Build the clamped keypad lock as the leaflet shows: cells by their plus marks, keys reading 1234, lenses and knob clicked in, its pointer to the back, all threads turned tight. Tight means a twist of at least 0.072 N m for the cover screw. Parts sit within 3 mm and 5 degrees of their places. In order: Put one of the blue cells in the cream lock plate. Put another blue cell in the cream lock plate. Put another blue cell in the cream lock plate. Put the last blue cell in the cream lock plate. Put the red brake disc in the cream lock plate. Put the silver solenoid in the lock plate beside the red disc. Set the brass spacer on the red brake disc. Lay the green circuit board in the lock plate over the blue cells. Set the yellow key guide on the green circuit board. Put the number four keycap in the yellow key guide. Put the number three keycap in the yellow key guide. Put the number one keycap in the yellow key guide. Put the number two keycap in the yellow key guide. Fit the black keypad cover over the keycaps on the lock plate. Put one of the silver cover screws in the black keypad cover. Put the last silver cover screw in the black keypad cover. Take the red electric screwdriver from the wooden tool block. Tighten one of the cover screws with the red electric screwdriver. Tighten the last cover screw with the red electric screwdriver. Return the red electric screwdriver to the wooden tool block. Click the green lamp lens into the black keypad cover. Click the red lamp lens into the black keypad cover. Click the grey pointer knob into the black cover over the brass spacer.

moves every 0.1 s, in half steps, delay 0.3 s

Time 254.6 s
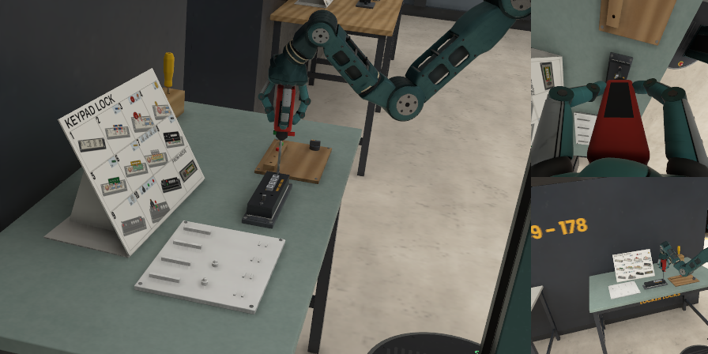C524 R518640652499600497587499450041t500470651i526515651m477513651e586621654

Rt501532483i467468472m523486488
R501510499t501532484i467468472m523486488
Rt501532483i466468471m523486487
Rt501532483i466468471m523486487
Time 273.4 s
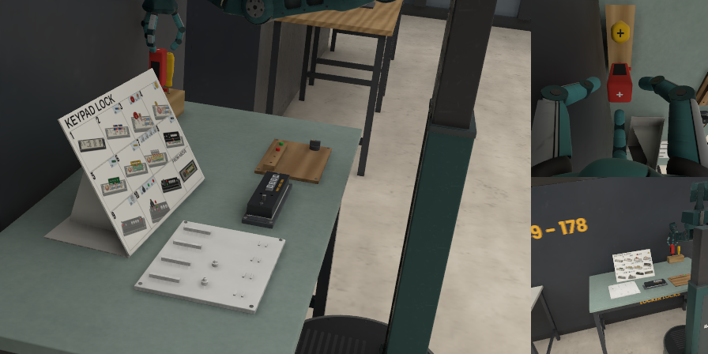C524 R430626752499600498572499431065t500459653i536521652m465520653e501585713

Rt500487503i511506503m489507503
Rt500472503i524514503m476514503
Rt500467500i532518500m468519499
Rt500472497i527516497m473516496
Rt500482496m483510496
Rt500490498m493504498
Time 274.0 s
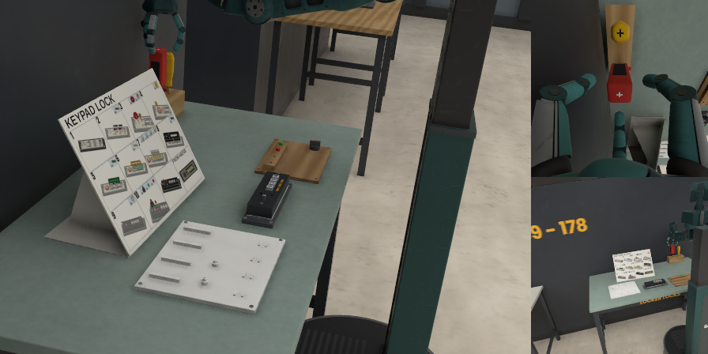C524 R430626752499600498572499431090t500446656i546526655m454526656e501585713

hold
Rt500496499
R500500500t500498499
R500492500t500509499i495497500m505497500
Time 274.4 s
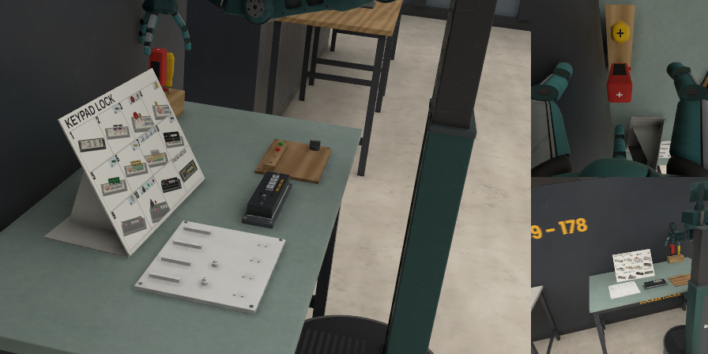C524 R430626751499600497572499431148t500418653i572542653m427542652e501585713

R499478501t500512500i490494500m510494500
R503458500t500511500i490494500m510494500
R513444495500502500500t500508500i491495500m510494500
R531458488500506500500t500505500i491495500m510494500
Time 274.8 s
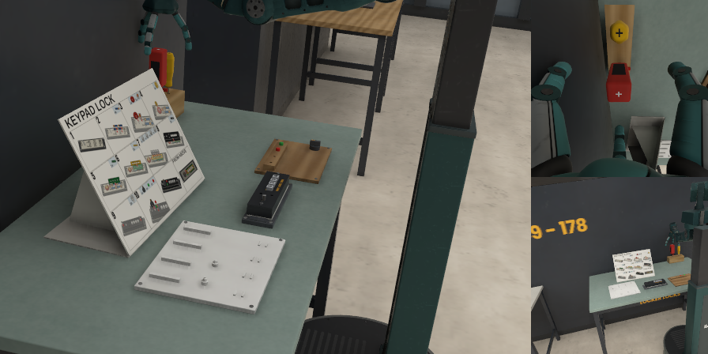C524 R430626751499600498572499431148t500418653i572541653m428541653e501585713

R556500476500512500500t500504500i490494500m510494500
R578540467500518497500t500505500i490494500m510494500
R594558462500522497500t500507500i490494500m510494500
R601562461500522497500t500508500i490494500m510494500
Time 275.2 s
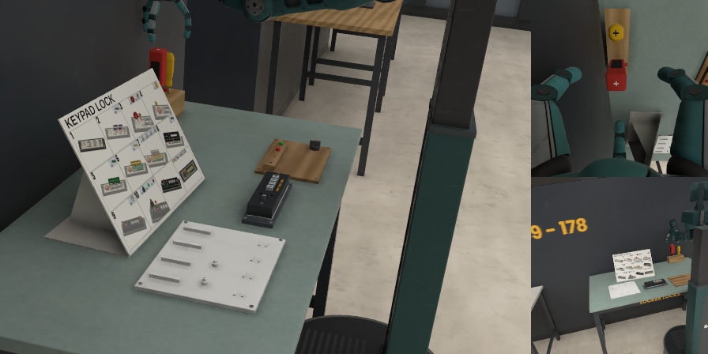C524 R433616751499600498571499429120t500431653i559534653m442534653e501585713

R605562459500522497500t500508500i490494500m510494500
R605562459500524497500t500508499i490494497m510494496
R605564459500524497500t500508500i490494493m510494492
R602564459500524497500t500509500i490494488m510494488
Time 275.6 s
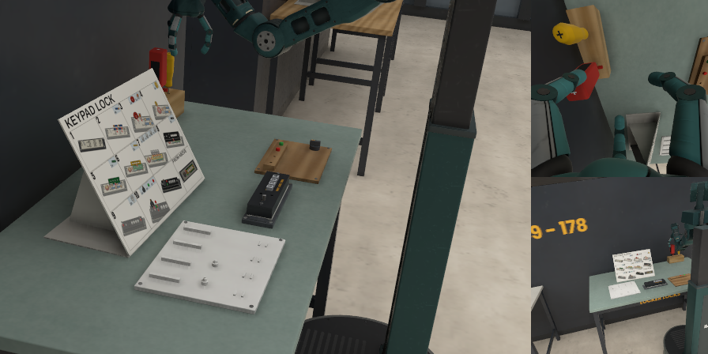C524 R451626743498600499560500420096t500439653i547527653m454527653e511607708

R602564459498524496500t500510499i489494486m511494487
R605562459498526496500t500512493i490494490m510494491
R605562459500526497500t500512489i491495495m509495496
R605564459500526497500t500511486i491495499m508495499
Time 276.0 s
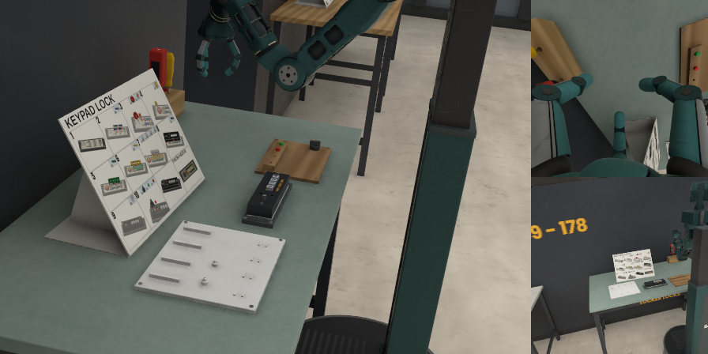C524 R473639735498600499546500411069t500449653i534519646m467519645e527625699

R602564459500526497500t500512490i495497500m505497500
R602562459500528497500t500509495i496497500m505497500
R601560461501528499500t500508498i496498500
R590554464501526499500t500505500
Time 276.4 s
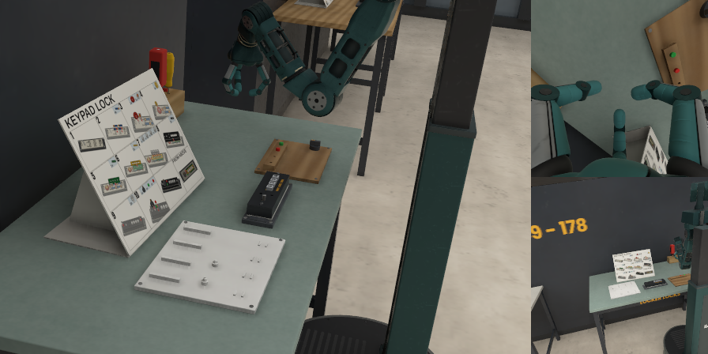C524 R495652726499600500528500404041t500464642i522513637m478513637e547637690

R571544471500520497500t500505500
R548538482499514499500t500506500
R522540491t500505497i494496496m507496496
R507534498t500502500i499500500m501500500
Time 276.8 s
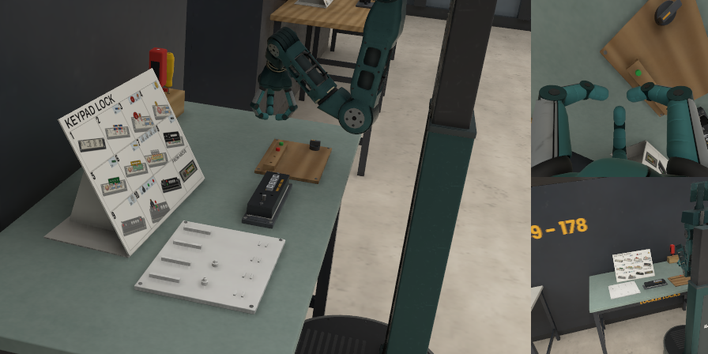C524 R515664718499600501509501400027t500475637i517510637m483510637e570642680

Rt500503498i496498497m504498497
Rt500501501i503502501m497502501
Ri502501501m498501501
Ri503502502
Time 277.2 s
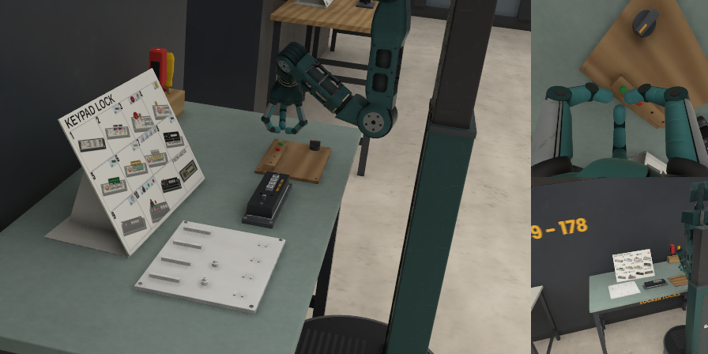C524 R522672716500600500502500400017t500481635i513508635m487508635e579642677

hold
hold
hold
hold
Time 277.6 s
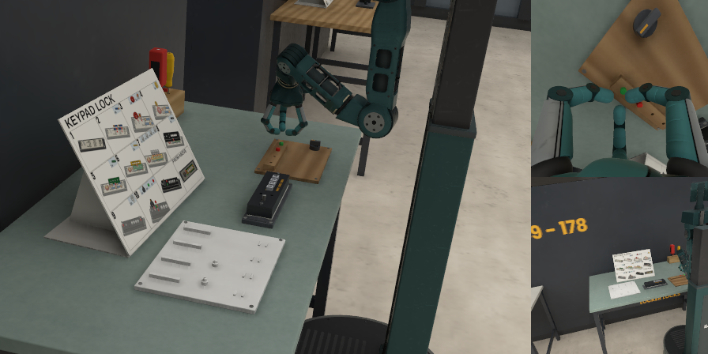C524 R522673716500600500503500400021t500482636i516509636m484509636e579642677

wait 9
R500518494500502500500
R501534490
R501536490
R501530493
R500518497
hold
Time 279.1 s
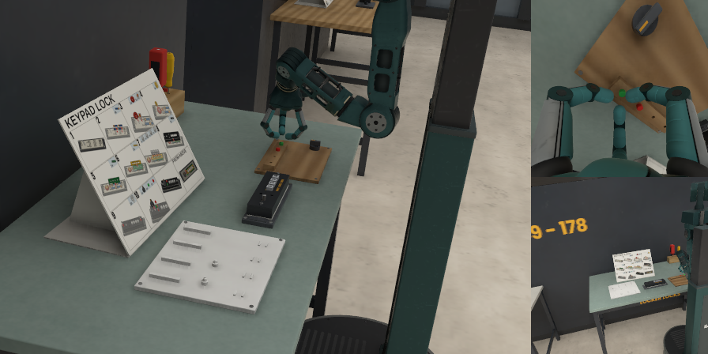C524 R522676715500600500502500400021t500482636i516509636m484509636e581642676

hold
Rt500503500i498499500m502499500
Rt500505500i496498500m504498500
hold
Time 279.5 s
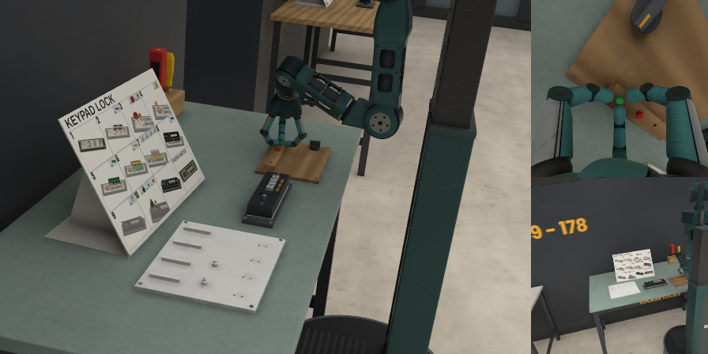C524 R522680714500600500502500400021t500482636i516509636m484509636e582641676

Rt500504500i496498500m504498500
Rt500504500i496498500m504498500
Rt500501500i498499500m501499500
Rt500501499i497498498m503499498
Rt500502498i495497496m505497496
